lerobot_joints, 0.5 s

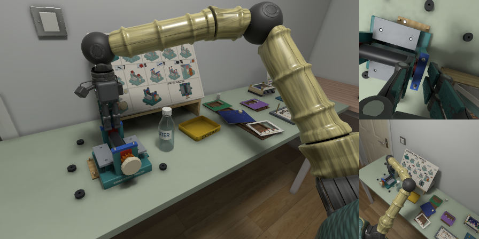R joints 145 31 37 91 -45 -77 -18, 769 -236 137, 0 0 -100, 78 -63 0, 27. Torso joints 394. Base. Camera 395 201 458, 25 -83 -49, -95 -32 5
{"j1.pos": 144.7, "j2.pos": 31.3, "j3.pos": 37.5, "j4.pos": 91.4, "j5.pos": -44.9, "j6.pos": -77.3, "j7.pos": -18.1, "grip.pos": 24, "t1.pos": 393.6, "forward.pos": 0.0, "left.pos": 0.0, "turn_left.pos": 0.0}

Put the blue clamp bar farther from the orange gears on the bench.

{"j1.pos": 144.8, "j2.pos": 31.3, "j3.pos": 37.4, "j4.pos": 91.4, "j5.pos": -44.8, "j6.pos": -77.3, "j7.pos": -18.1, "grip.pos": 7, "t1.pos": 393.6, "forward.pos": 0.0, "left.pos": 0.0, "turn_left.pos": 0.0}
